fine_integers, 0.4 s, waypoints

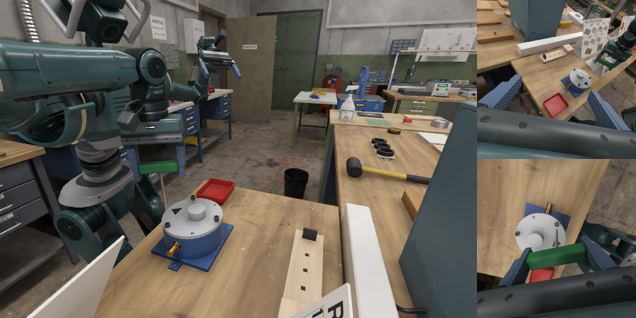R 304 -235 223, 0 -1 -100, -95 -32 0, 79. L 348 193 394, 45 -74 -50, -83 -56 8, 110. Base. Camera 534 -627 443, -14 90 -40, 99 16 0
30363,-23500,22307,25484,-18298,95,7943,34845,19253,39430,20959,-10551,11456,11000,0,0,0

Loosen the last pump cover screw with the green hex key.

30324,-23690,21151,25484,-18298,95,6978,34848,19260,39431,20959,-10551,11456,11000,4,12,0
